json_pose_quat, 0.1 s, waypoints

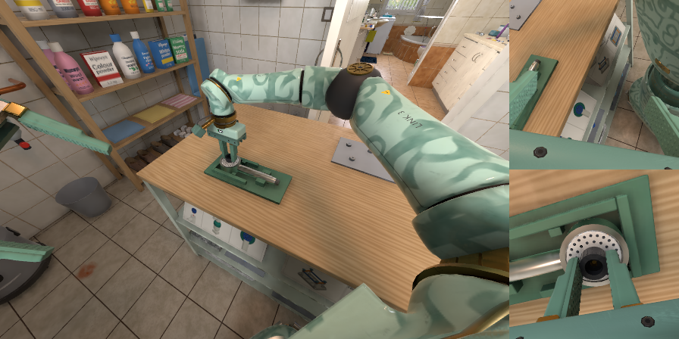R 614 -148 64, -2 0 -100, 83 55 -2, 25. L 386 99 280, -30 -75 -60, -70 59 -40, 110. Base. Camera 194 -36 432, 63 -31 -71, -44 -90 0
{"right": {"position": [0.614, -0.148, 0.064], "rotation": [0.010, -0.472, -0.881, 0.004], "gripper": 0.025}, "left": {"position": [0.386, 0.099, 0.280], "rotation": [0.296, 0.297, -0.842, 0.339], "gripper": 0.110}, "base": [0.000, 0.000, 0.000]}

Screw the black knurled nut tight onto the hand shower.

{"right": {"rotation": [0.010, -0.749, -0.663, 0.006], "gripper": 0.014}, "left": {"position": [0.385, 0.100, 0.280]}}
